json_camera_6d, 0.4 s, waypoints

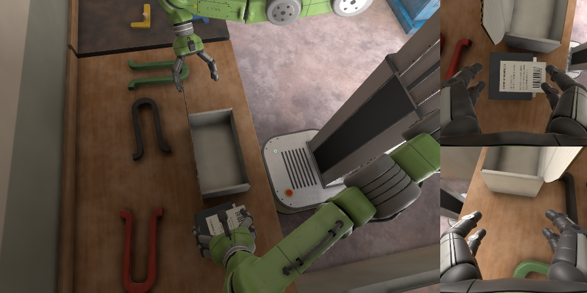R -78 -218 859, 21 85 49, -93 33 -17, 108, tips 18 -62 147, 18 62 147, -18 62 147, -18 -62 147. L 6 204 646, -18 -8 98, 94 -30 15, 108, tips 18 62 146, 18 -62 147, -18 -62 147, -18 62 147. Base. Camera 803, 3 -38 -93
{"right": {"position": [-0.078, -0.218, 0.859], "rotation": [0.303, 0.423, -0.854, -0.930, 0.326, -0.169], "gripper": 0.108, "thumb": [0.018, -0.062, 0.147], "index": [0.018, 0.062, 0.147], "middle": [-0.018, 0.062, 0.147], "ring": [-0.018, -0.062, 0.147]}, "left": {"position": [0.006, 0.204, 0.646], "rotation": [-0.280, -0.951, -0.132, 0.943, -0.298, 0.149], "gripper": 0.108, "thumb": [0.018, 0.062, 0.146], "index": [0.018, -0.062, 0.147], "middle": [-0.018, -0.062, 0.147], "ring": [-0.018, 0.062, 0.147]}, "base": [0.000, 0.000, 0.000]}

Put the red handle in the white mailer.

{"right": {"position": [-0.079, -0.218, 0.859], "rotation": [0.303, 0.422, -0.854, -0.930, 0.327, -0.168], "gripper": 0.108, "thumb": [0.018, -0.062, 0.147], "index": [0.018, 0.062, 0.147], "middle": [-0.018, 0.062, 0.147], "ring": [-0.018, -0.062, 0.147]}, "left": {"position": [0.005, 0.205, 0.646], "rotation": [-0.280, -0.951, -0.132, 0.943, -0.298, 0.148], "gripper": 0.108, "thumb": [0.018, 0.061, 0.146], "index": [0.018, -0.062, 0.146], "middle": [-0.018, -0.062, 0.146], "ring": [-0.018, 0.062, 0.147]}, "base": [0.093, 0.045, -0.046]}
